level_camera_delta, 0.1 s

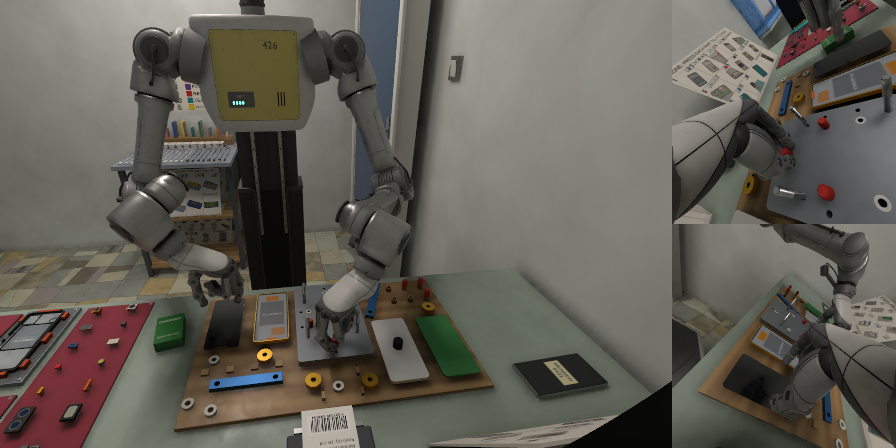R -246 464 566, 2 100 0, 100 -2 9, 33, tips 13 16 134, 16 85 136, 6 47 80, -11 43 71. L 2 501 490, -2 100 -8, 78 6 62, 8, tips 17 -38 134, 26 -61 135, 6 -64 135, -11 -47 60. Base. Camera 544, 0 45 89, 100 -1 0

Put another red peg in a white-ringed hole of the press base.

R500500500500500500499t500500500i500499499m500500500r500500500 L500500500500500500510t499506501i500493500m500493500r500501503 B500500500
